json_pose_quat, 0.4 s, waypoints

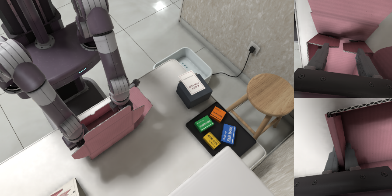R 424 -107 726, 0 1 -100, -2 100 1, 15. L 420 103 775, 0 0 -100, 100 2 0, 63. Base. Camera 843 -113 1754, -37 30 -88, 60 80 2
{"right": {"position": [0.424, -0.107, 0.726], "rotation": [0.000, 0.011, -1.000, -0.005], "gripper": 0.015}, "left": {"position": [0.420, 0.103, 0.775], "rotation": [0.000, 0.699, 0.715, 0.002], "gripper": 0.063}, "base": [0.000, 0.000, 0.000]}

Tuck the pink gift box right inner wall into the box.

{"right": {"position": [0.425, -0.106, 0.729], "rotation": [0.002, 0.010, -1.000, 0.002], "gripper": 0.000}, "left": {"position": [0.418, 0.104, 0.765], "rotation": [-0.005, 0.698, 0.716, -0.004], "gripper": 0.065}}
